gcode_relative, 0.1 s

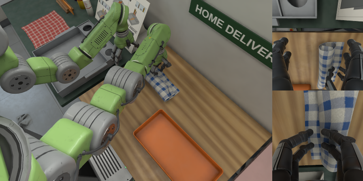R 582 97 52, -1 0 -100, -100 -3 1, 16, tips 18 -17 146, 18 16 146, -18 16 146, -18 -17 146. L 494 242 103, 0 0 -100, 100 2 0, 126, tips 18 75 147, 18 -74 146, -18 -74 146, -18 74 147. Base. Camera 241 -310 840, 20 42 -89, 82 -57 -8

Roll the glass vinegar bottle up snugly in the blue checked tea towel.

T1 G91 G1 X-0.4 Y0.3 Z3.6 A0.0 B0.0 C0.0 S19.6
T2 G91 G1 X-0.3 Y-0.1 Z0.2
